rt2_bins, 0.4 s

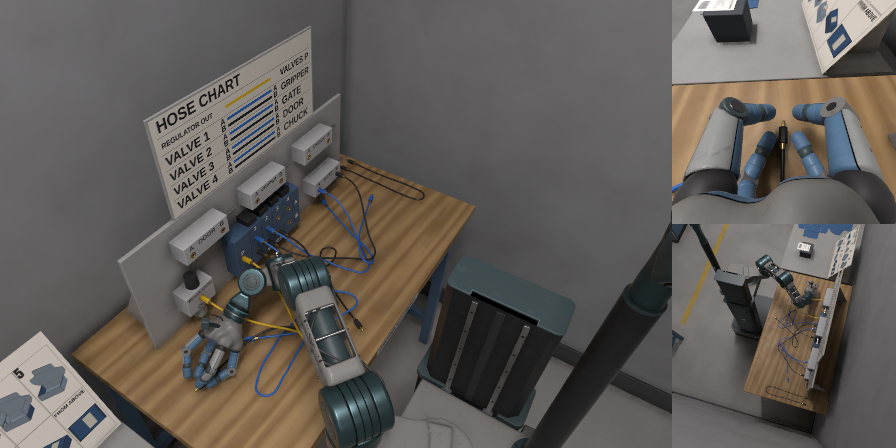R 149 -566 40, 81 -5 -59, -46 -68 -58, 38, tips 0 -28 157, 28 0 157, 0 29 158, -29 0 158. Base. Camera 506 41 1146, -62 -39 -69, -54 84 1

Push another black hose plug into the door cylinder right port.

0 129 128 118 128 127 127 194 128 128 128 128 128 128 128 128 128 128 128 128 128 128 128
